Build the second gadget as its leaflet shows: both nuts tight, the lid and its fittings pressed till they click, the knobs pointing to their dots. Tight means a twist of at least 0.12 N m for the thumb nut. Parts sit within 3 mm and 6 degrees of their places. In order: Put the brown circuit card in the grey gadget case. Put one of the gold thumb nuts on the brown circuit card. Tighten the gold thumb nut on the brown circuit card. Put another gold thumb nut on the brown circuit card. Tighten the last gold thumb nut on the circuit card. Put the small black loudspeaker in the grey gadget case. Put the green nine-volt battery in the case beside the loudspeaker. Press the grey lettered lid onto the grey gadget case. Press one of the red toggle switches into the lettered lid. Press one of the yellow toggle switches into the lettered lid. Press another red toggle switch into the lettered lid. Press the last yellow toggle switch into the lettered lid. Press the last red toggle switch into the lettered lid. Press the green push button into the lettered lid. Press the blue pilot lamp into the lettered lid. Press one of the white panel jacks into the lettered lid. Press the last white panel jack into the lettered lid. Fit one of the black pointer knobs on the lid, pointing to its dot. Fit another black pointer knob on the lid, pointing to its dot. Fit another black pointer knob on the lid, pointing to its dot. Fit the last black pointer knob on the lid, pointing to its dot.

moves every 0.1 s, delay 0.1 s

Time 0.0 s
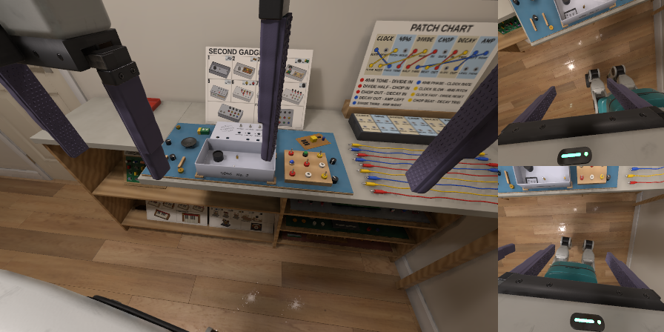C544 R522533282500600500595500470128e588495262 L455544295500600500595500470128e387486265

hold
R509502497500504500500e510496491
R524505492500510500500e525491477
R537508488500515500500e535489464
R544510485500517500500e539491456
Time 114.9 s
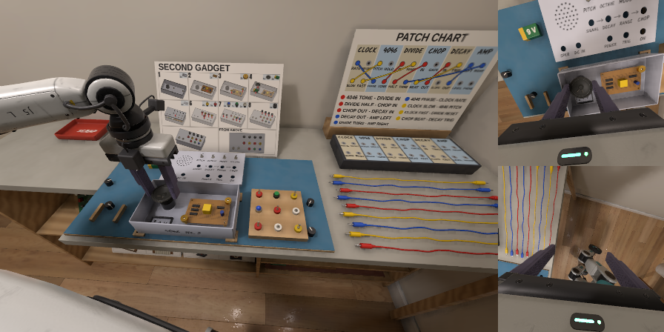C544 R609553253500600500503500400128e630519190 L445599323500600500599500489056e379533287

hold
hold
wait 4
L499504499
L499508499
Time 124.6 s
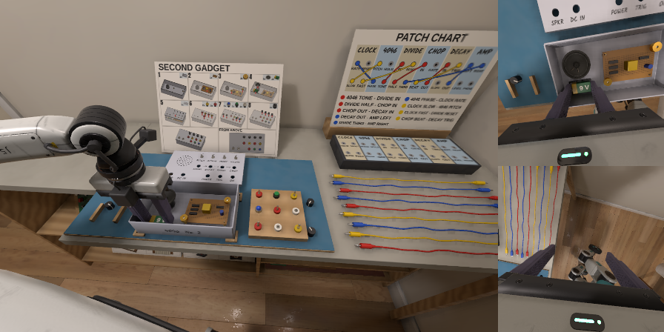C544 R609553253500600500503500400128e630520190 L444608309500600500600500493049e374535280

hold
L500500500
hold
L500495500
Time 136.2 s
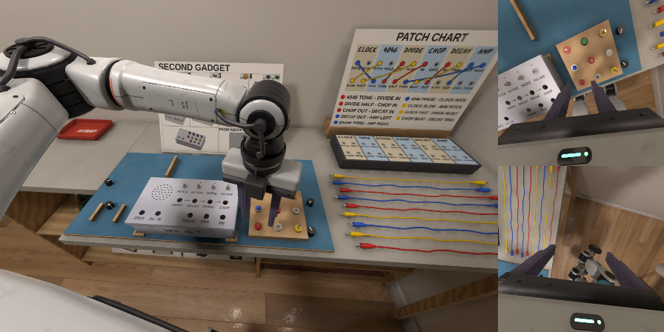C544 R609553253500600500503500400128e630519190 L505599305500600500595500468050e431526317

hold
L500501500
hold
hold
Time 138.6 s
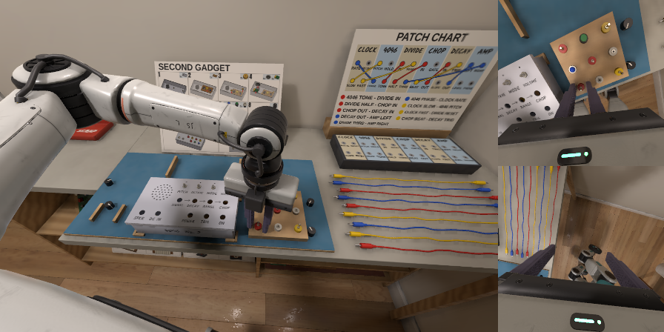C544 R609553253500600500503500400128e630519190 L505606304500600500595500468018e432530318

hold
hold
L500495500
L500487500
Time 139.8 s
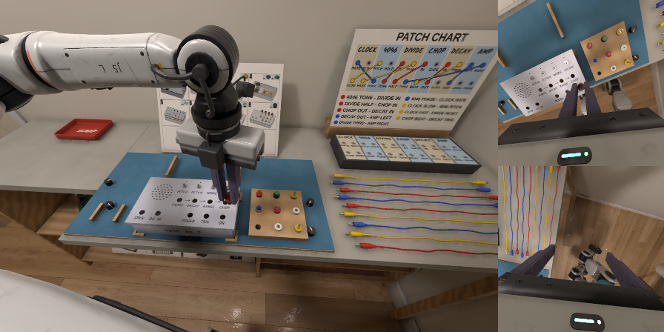C544 R609553253500600500503500400128e630519190 L484583310501600500595499468016e408521309

L449500514
L449500513e459508473
L456506511e466506474
L467515509
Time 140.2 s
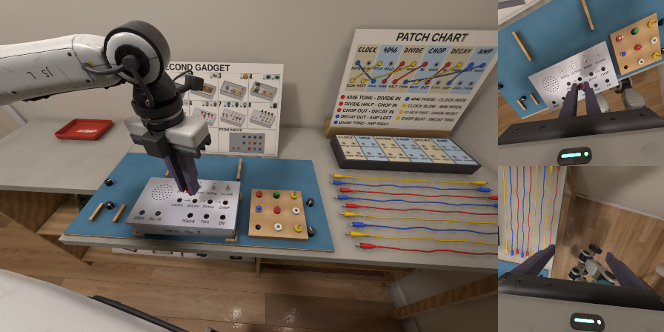C544 R609553253500600500503500400128e630519190 L462585316501600500595499468016e389526298

L480517506
L492511503
L499505501
hold
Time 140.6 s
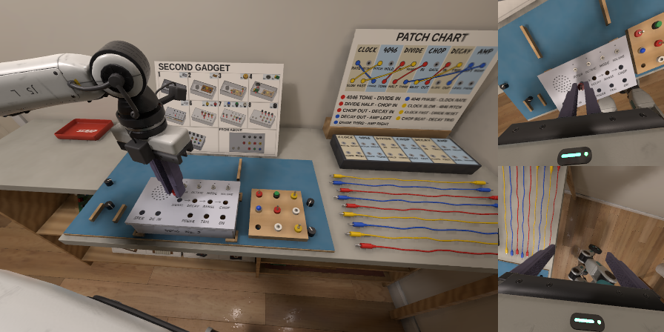C544 R609553253500600500503500400128e630519190 L457590317500600500595500468016e386528295

hold
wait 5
L500503498
L501507497
L501509498
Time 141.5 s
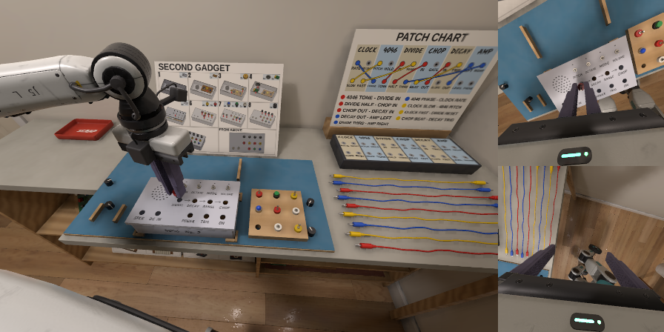C544 R609553253500600500503500400128e630519190 L457591317500600500595500468016e386529295

L500509500
L500508500
L500508500
L500508500
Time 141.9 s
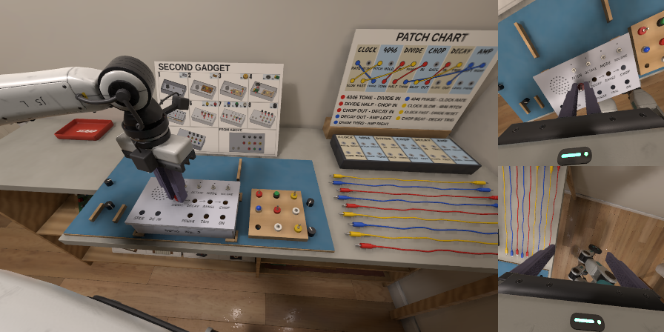C544 R609553253500600500503500400128e630519190 L457594317500600500595500468016e385530295

L500508500
hold
hold
hold
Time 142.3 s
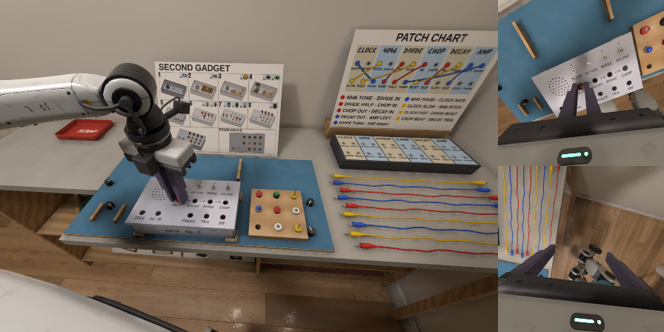C544 R609553253500600500503500400128e630519190 L457596317500600500595500468016e385530295

L500502499
L500499499
L500498499
hold
hold
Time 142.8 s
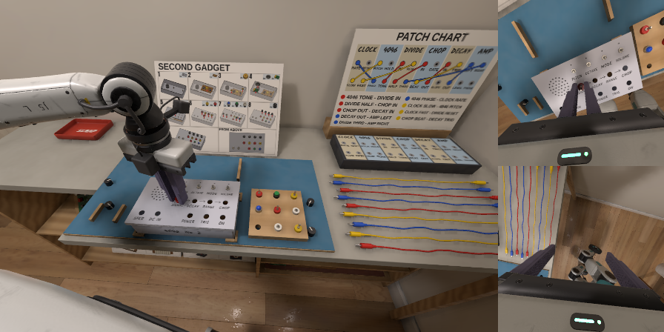C544 R609553253500600500503500400128e630519190 L457596316500600500595500468016e385530294

hold
L500498501500500500515
L500498501500500500510
L500498500
hold
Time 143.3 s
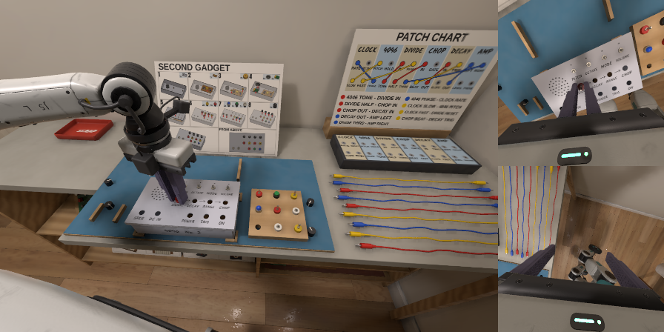C544 R609553253500600500503500400128e630519190 L457596317500600500595500468019e385530294

hold
hold
L500498500
L500494500
L504485500
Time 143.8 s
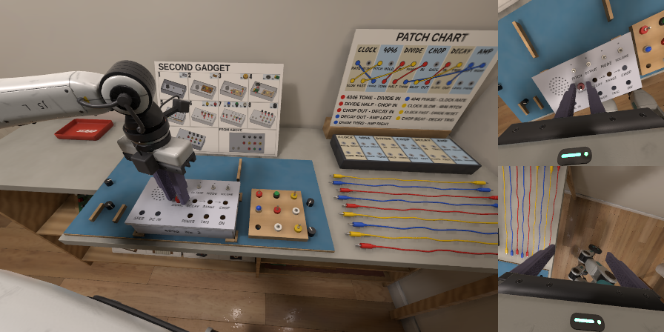C544 R609553253500600500503500400128e630519190 L457594317500600500595500468026e385530295

L509474498
L520474496
L535484493
L545494491e538486527
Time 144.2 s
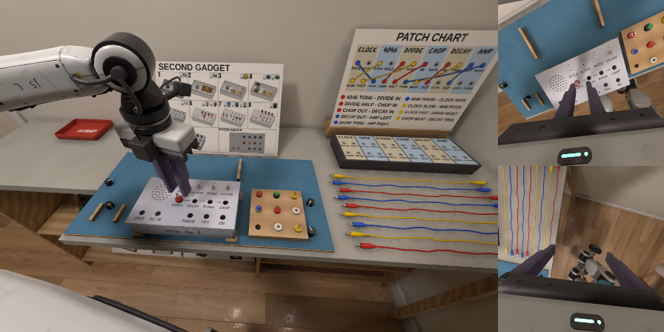C544 R609553253500600500503500400128e630519190 L462586316500600500595500468026e389527298

L548498491e542487526
L548500491e544490523
L548501491
L548500491
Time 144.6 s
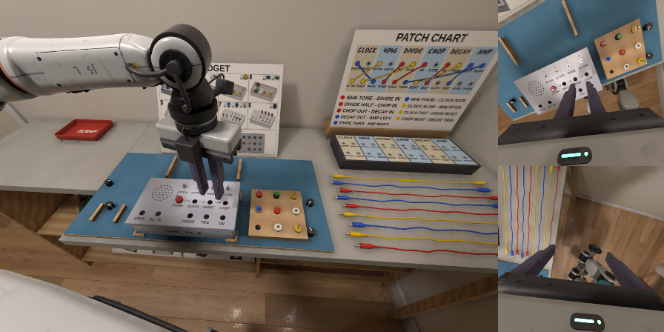C544 R609553253500600500503500400128e630519190 L485584311499600500595501468026e413521311

L548500490
L548500491
L548500491
L547501491e545496503
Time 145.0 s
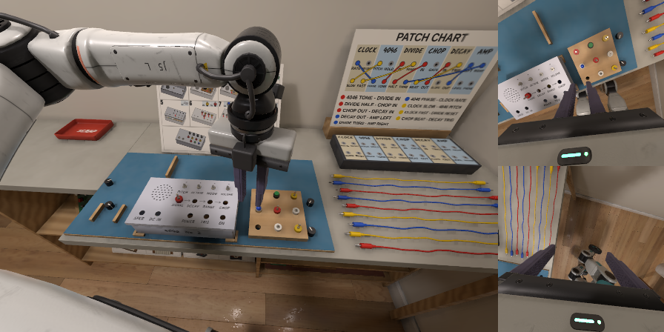C544 R609553253500600500503500400128e630519190 L503584308499600500595501468026e429519316

L545504491e543497500
L540511493e540501498
L532522495
L521529496
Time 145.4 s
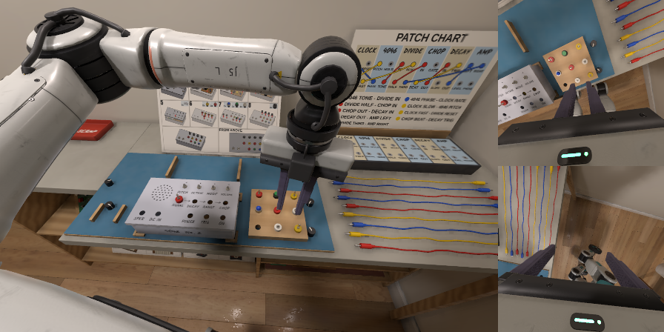C544 R609553253500600500503500400128e630519190 L525588304499600500595501468026e453520316

L510531498
L503525499
L501514500
L500505500
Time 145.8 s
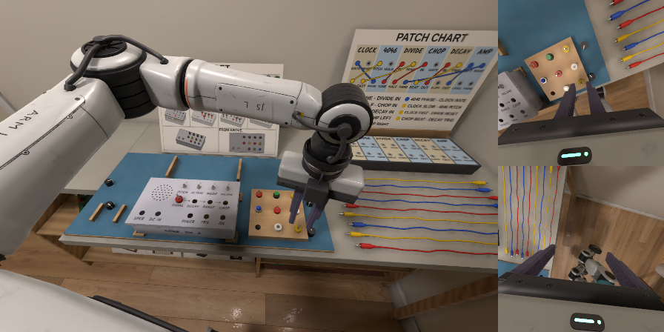C544 R609553253500600500503500400128e630519190 L529599303500600500595500468026e456525316

hold
L500500501
L500500501
hold
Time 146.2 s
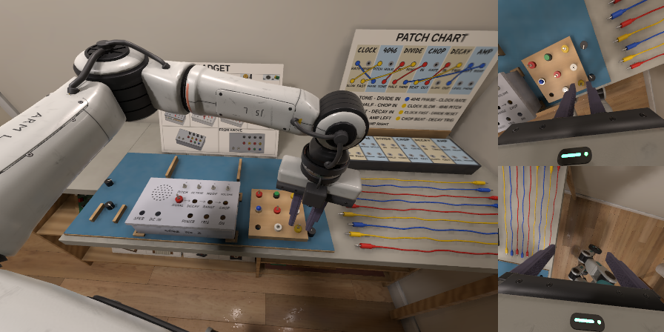C544 R609553253500600500503500400128e630519190 L529600303500600500595500468026e456526316

hold
L500509500
L500517500
L500516500
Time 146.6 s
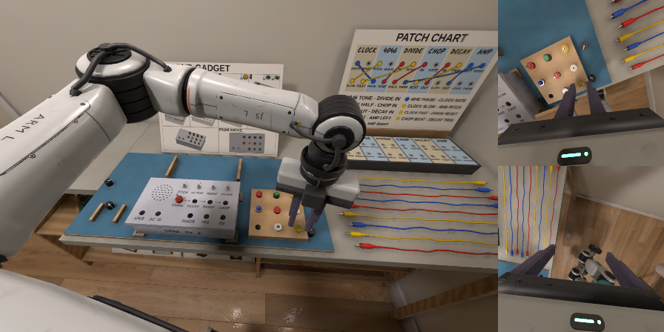C544 R609553253500600500503500400128e630519190 L529604303500600500595500468026e456528316

L500510501
L500505500
hold
hold
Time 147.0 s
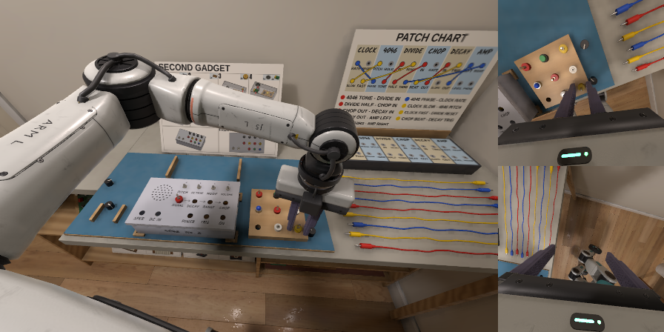C544 R609553253500600500503500400128e630520190 L529606303500600500595500468026e456529317

hold
L500500500500500500474
hold
hold
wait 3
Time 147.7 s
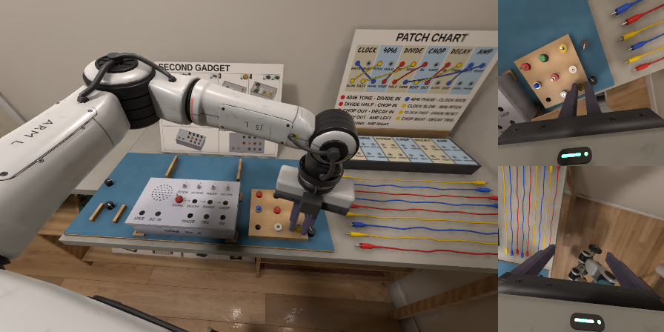C544 R609553253500600500503500400128e630519190 L529606303500600500595500468016e456529317

L500495500
L500487500
L499475501
L495464501
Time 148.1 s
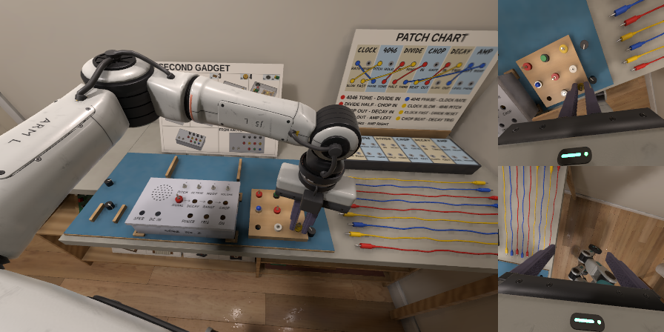C544 R609553253500600500503500400128e630519190 L529603303500600500595500468016e455526316

L486460503
L472463506
L459473508
L451486510
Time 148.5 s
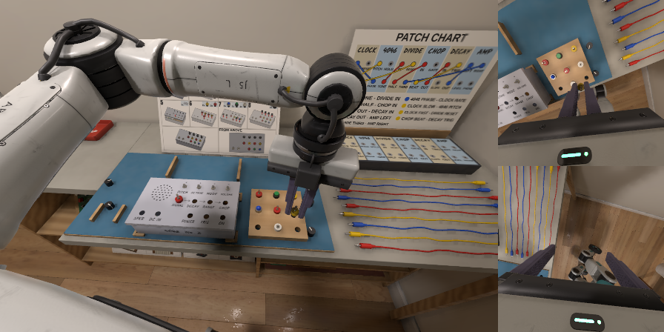C544 R609553253500600500503500400128e630520190 L522588305500600500595500468016e448520316

L448496510e448500497
L447500510e447501493
L447500511e448503489
L447500511e448506485
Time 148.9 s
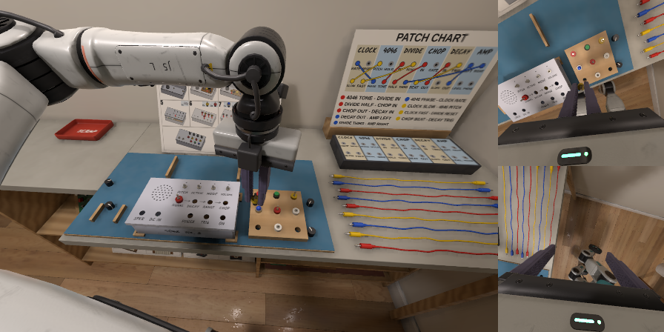C544 R609553253500600500503500400128e630520190 L497584309501600500595499468016e419520313

L447501511e448507481
L446501511
L453505509
L465515507
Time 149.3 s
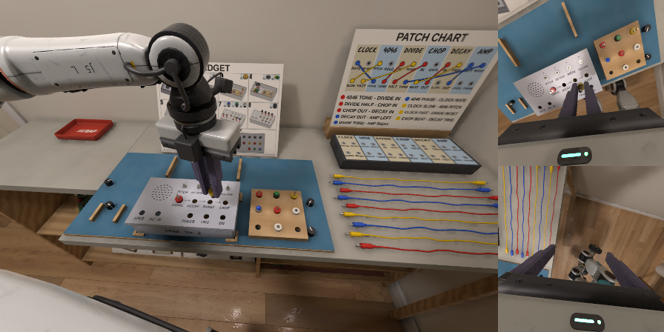C544 R609553253500600500503500400128e630519190 L477584314501600500595499468016e402523306

L479517504
L491511502
L498505501
hold
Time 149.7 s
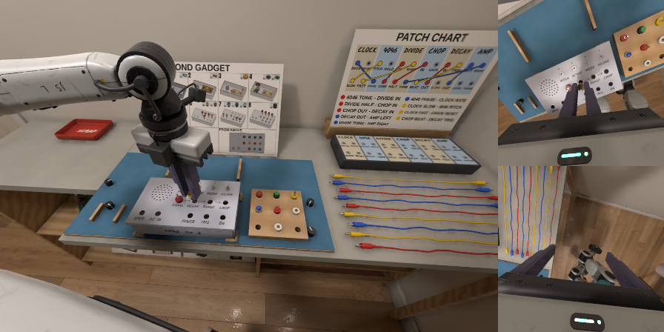C544 R609553253500600500503500400128e630519190 L466589316500600500595500468016e393527301

L501500500
hold
hold
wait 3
L501504501
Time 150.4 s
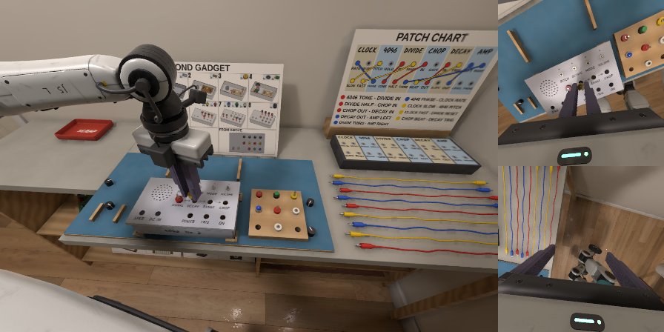C544 R609553253500600500503500400128e630519190 L466590316500600500595500468016e393527301

L501508501
L500509501
L500508500
L500508500
